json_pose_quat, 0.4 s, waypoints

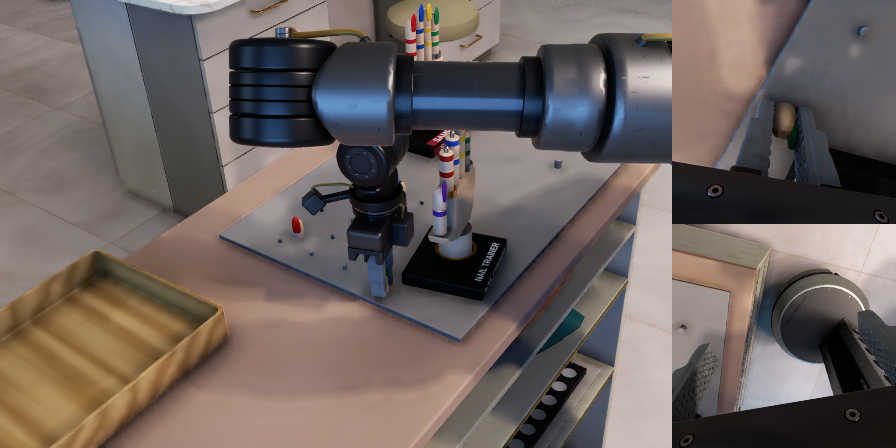R 400 -220 260, 0 0 -100, -68 -73 0, 110. L 411 405 25, 0 0 -100, 62 -78 0, 17. Camera -331 851 708, 74 -38 -56, -51 -86 -8
{"right": {"position": [0.400, -0.220, 0.260], "rotation": [0.000, -0.931, 0.365, 0.000], "gripper": 0.110}, "left": {"position": [0.411, 0.405, 0.025], "rotation": [0.001, -0.945, -0.328, 0.001], "gripper": 0.017}}

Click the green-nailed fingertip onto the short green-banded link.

{"right": {"position": [0.400, -0.221, 0.260]}, "left": {"position": [0.412, 0.402, 0.165], "rotation": [0.002, -0.979, -0.202, 0.001], "gripper": 0.000}}
